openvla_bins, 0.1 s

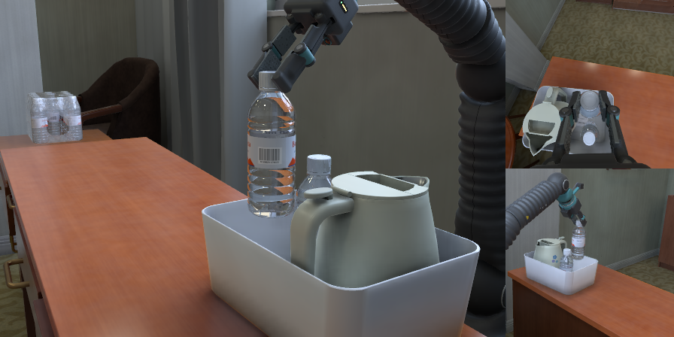R 24 -109 659, -54 80 -27, -65 -18 74, 30. Camera 335, 0 -97 -24

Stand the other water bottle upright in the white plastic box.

128 128 128 128 128 128 39
